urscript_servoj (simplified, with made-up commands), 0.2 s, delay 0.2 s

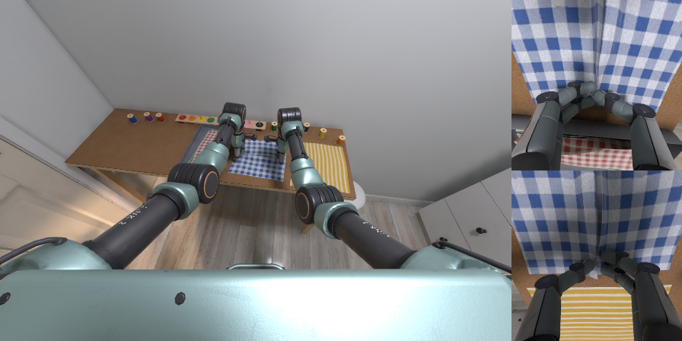R joints 41 -14 58 -11 -99 15, 612 -117 15, 0 0 -100, 99 -13 0, 8, tips 0 -11 142, 12 14 144, -12 13 144. L joints 52 -16 37 -10 -89 5, 643 75 13, 1 0 -100, -99 13 -1, 0, tips 0 4 138, 12 -10 142, -12 -9 142. Torso joints 676. Base. Head 0 56. Camera 125 0 645, 56 0 -83, 0 -100 0
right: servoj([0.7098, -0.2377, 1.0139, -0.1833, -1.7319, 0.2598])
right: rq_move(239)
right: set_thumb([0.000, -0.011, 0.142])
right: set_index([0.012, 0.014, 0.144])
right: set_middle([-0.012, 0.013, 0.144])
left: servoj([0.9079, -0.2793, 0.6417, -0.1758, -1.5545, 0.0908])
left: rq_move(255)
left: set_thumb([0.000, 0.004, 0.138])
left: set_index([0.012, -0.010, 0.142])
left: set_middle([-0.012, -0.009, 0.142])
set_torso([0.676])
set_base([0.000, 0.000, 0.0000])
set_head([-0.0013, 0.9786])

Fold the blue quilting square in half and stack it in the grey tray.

right: servoj([0.7082, -0.2363, 1.0037, -0.1841, -1.7176, 0.2608])
right: rq_move(255)
right: set_thumb([0.000, -0.002, 0.140])
right: set_index([0.012, 0.005, 0.143])
right: set_middle([-0.012, 0.005, 0.143])
left: servoj([0.9073, -0.2775, 0.6313, -0.1751, -1.5432, 0.0910])
left: set_thumb([0.000, 0.004, 0.141])
left: set_index([0.012, -0.007, 0.144])
left: set_middle([-0.012, -0.006, 0.143])
set_base([0.000, 0.000, -0.0003])
